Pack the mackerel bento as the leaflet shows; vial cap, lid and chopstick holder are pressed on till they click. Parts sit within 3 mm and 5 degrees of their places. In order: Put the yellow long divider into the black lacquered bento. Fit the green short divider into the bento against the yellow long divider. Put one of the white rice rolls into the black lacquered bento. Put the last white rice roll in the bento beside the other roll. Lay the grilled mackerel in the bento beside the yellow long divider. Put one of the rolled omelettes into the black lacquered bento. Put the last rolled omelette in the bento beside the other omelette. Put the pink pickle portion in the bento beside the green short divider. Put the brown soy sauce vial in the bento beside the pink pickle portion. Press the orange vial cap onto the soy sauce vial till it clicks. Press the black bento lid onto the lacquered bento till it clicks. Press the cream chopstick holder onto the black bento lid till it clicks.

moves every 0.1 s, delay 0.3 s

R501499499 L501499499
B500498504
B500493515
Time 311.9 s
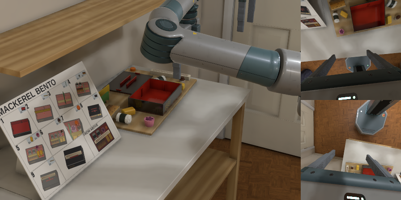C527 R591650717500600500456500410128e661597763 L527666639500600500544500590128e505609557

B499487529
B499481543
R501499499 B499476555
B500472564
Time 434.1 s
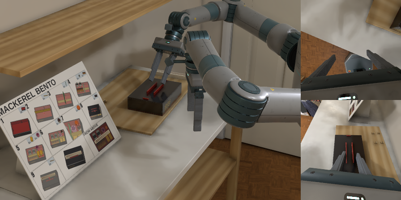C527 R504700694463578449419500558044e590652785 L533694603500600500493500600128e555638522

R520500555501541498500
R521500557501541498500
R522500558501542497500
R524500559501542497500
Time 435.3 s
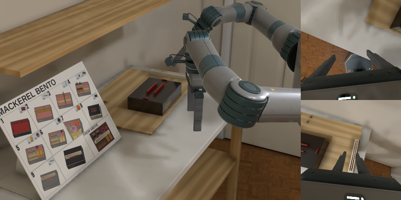C527 R523701746446582518532501595038e616659796 L533694603500600500493500600128e555638522

R502510500
R501508499
R501505499
hold
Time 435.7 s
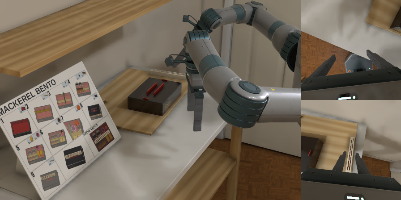C527 R524704749448583521539500592038e617660796 L533694603500600500493500600128e555638522

hold
hold
hold
hold
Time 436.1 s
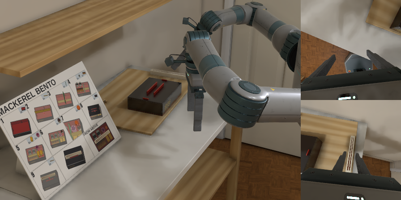C527 R524706749448583522539500592038e617660796 L533694603500600500493500600128e555638522

R499501500
R496505501
R491510503
R487515504501501501500
R485517506
R486516505
R490512505500500500500
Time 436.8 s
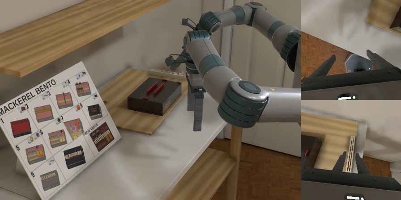C527 R523708749448583521539500592038e617660796 L533694603500600500493500600128e555638522

R493507502
R497503501
hold
hold
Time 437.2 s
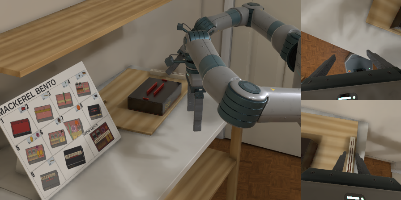C527 R518713751448583522539500592038e614661795 L533694603500600500493500600128e555638522

hold
R501499499500500500462
hold
hold
hold
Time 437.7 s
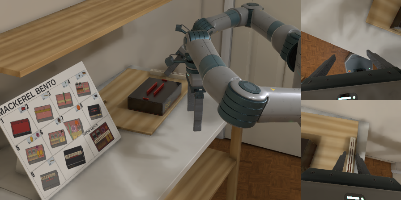C527 R517715752448583522539500592038e614661795 L533694603500600500493500600128e555638522

R501495499
R501490499
R501480499
R501468499
R500460497500502500500
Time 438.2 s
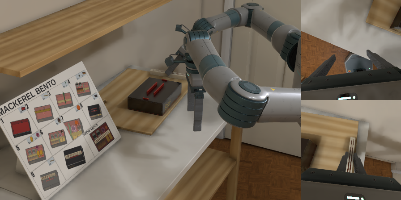C527 R517715752448583522539500592023e614661795 L533694603500600500493500600128e555638522

R499455493500505500500
R497461485501511500500
R494471474501520500500e446473480
R490482462501529500500e424469467
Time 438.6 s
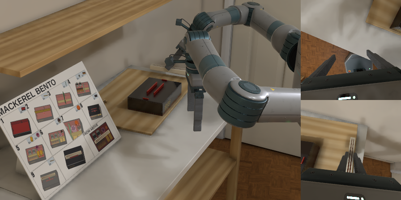C527 R517706752448583522539500592023e613660795 L533694603500600500493500600128e555638522

R488490453501536500500e410468454
R488495447501540500500e407463442
R488497444501541500500e412457432
R489497444501541501500e423449424
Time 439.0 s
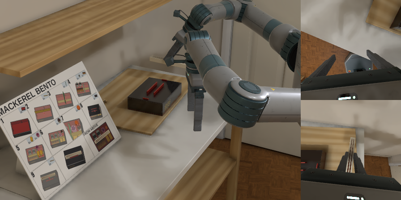C527 R515697745453583531555500583023e599652790 L533694603500600500493500600128e555638522

R490496444501541501500e435446420
R490497444501541501500e445446415
R490497443500542501500e454448411
R490497442500542501500e462453408
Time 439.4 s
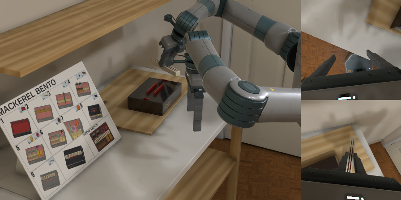C527 R511696728472583548586499551023e571639770 L533694603500600500493500600128e555638522

R490496441500541501500e467466411
R490497444500538501500e471484421
R491498449500534501500e476493430
R494502460500527501500e483497445
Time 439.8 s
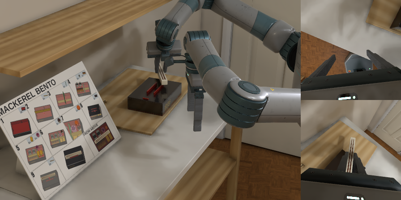C527 R507696710497582557600499508023e554622742 L533694603500600500493500600128e555638522

R496503473500518501500
R498504485
R500503494500504501500
hold
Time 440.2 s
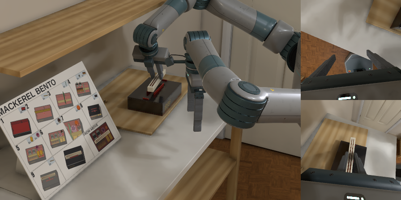C527 R504695693519582554595499468023e546617719 L533694602500600500493500600128e555638522

R501501500
hold
hold
hold
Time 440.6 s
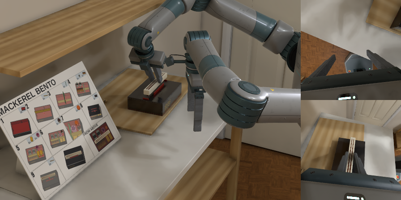C527 R503697690523582552592500461023e545617714 L533694602500600500493500600128e555638522

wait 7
R501499501
hold
hold
R501500501
R501501501
R501503501
R501505500499500500500
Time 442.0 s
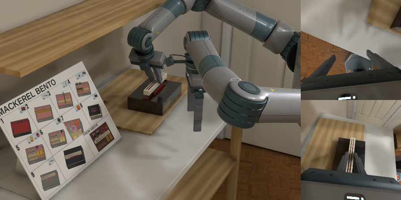C527 R503697690523582552592500460023e545618714 L533694602500600500493500600128e555638522

R501506500
R501506500
R501507500
R501508500
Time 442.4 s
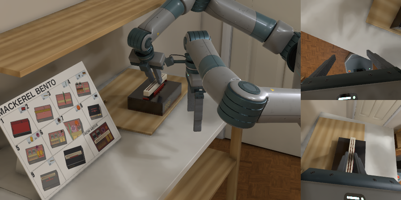C527 R503698690523582552592500460023e545618715 L533694602500600500493500600128e555638522

R501509500
R501509500
R501509500
R501509500
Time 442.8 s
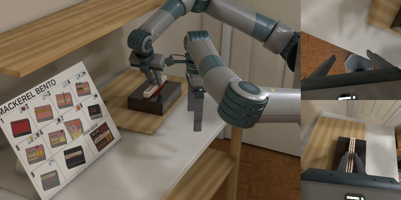C527 R503700690523582552592500460023e544619715 L533694602500600500493500600128e555638522

hold
hold
R501507501
R501508501
R501509501
